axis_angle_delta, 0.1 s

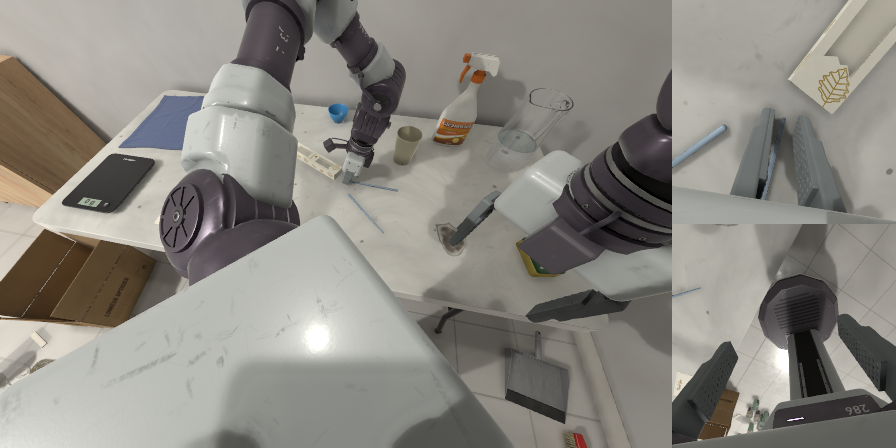R 307 26 277, 0 0 -100, 0 -100 0, 104. L 389 444 5, -15 17 -97, 75 66 0, 20. Camera 92 59 542, 29 43 -86, 83 -56 0

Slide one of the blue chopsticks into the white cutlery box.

right rotation: 0.73 -0.68 -0.03 0.1
left position: 0.0 0.0 -0.6; rotation: 0.98 -0.18 -0.12 0.1
